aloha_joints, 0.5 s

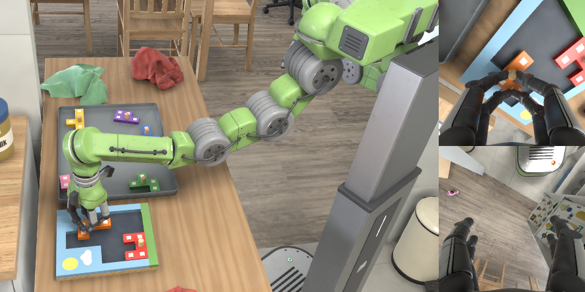R joints 14 -29 94 53 105 165 1, 443 -288 116, 0 0 -100, 0 100 0, 126, tips 18 -74 147, 18 74 147, -18 74 147, -18 -74 147. L joints 70 35 25 46 130 134 74, 272 733 50, -1 1 -100, -97 -23 0, 8, tips 18 12 146, 18 -11 146, -18 -6 145, -18 4 145. Torso joints 754. Base. Camera -515 1166 1051, 52 -58 -63, -67 -73 12
[1.224, 0.618, 0.429, 0.811, 2.265, 2.338, 1.285, 0.06, 0.018, 0.012, 0.146, 0.018, -0.011, 0.146, -0.018, -0.006, 0.145, -0.018, 0.004, 0.145, 0.249, -0.498, 1.639, 0.921, 1.838, 2.871, 0.017, 1.00, 0.018, -0.074, 0.147, 0.018, 0.074, 0.147, -0.018, 0.074, 0.147, -0.018, -0.074, 0.147, 0.754, 0.000, 0.000, 0.000]

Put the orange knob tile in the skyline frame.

[1.221, 0.627, 0.405, 0.808, 2.285, 2.307, 1.301, 0.00, 0.018, -0.006, 0.138, 0.018, 0.014, 0.133, -0.018, 0.017, 0.132, -0.018, -0.019, 0.131, 0.249, -0.498, 1.639, 0.921, 1.838, 2.871, 0.017, 1.00, 0.018, -0.074, 0.147, 0.018, 0.074, 0.147, -0.018, 0.074, 0.147, -0.018, -0.074, 0.147, 0.754, 0.000, 0.000, 0.000]
